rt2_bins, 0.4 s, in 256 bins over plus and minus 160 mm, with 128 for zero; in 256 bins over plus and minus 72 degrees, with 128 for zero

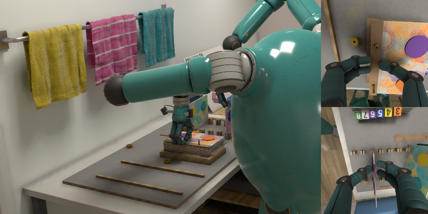R 392 -138 154, 8 4 -100, 93 35 9, 9, tips 0 -14 145, 12 13 147, -12 12 146. L 352 137 72, 0 1 -100, 35 -94 -1, 15, tips 0 17 130, 12 -15 131, -12 -15 131. Base. Camera -927 1153 655, 78 -57 -26, -60 -80 -7

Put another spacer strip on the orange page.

0 128 128 128 128 128 128 255 128 132 128 128 124 128 128 125 128 128 128 128 128 128 128 226 128 134 130 128 124 129 128 124 130 128 128 128
